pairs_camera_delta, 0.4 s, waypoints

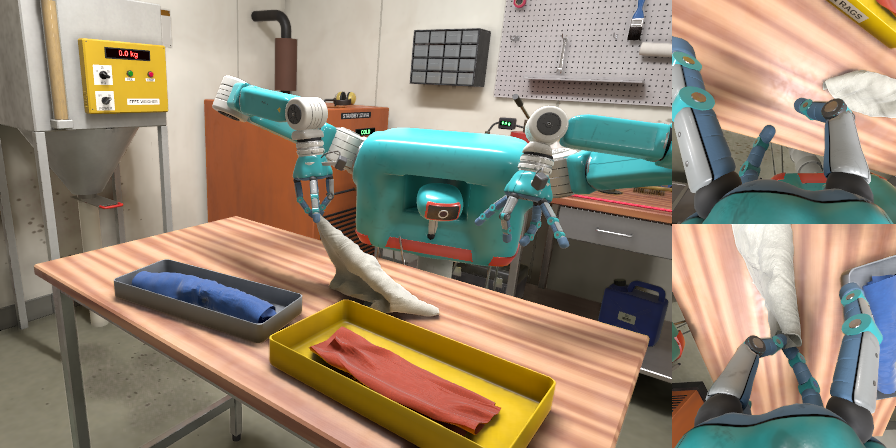R -42 -25 1075, 9 98 17, -100 10 -1, 0, tips 0 -4 122, 75 0 122, 0 6 123, -76 0 122. L 342 27 930, -23 97 9, -82 -14 -55, 34, tips 0 24 123, 96 0 109, 0 -24 123, -96 0 108. Base. Camera 450, 4 -96 -28

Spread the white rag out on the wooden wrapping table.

R: position x=-20 y=+16 z=+10 rotation rx=-0.7 ry=+1.1 rz=-5.6 thumb thumb_x=+0 thumb_y=+22 thumb_z=-17 index index_x=+0 index_y=+0 index_z=+0 middle middle_x=+0 middle_y=-32 middle_z=-28 ring ring_x=+0 ring_y=+0 ring_z=+0 | L: position x=-71 y=-14 z=+43 rotation rx=+1.0 ry=+10.3 rz=-1.4 grip=-1 thumb thumb_x=+0 thumb_y=+0 thumb_z=+0 index index_x=+0 index_y=+0 index_z=+0 middle middle_x=+0 middle_y=+0 middle_z=+0 ring ring_x=-1 ring_y=+0 ring_z=+0 | base forward=+0 left=+0 turn_left=+0.0
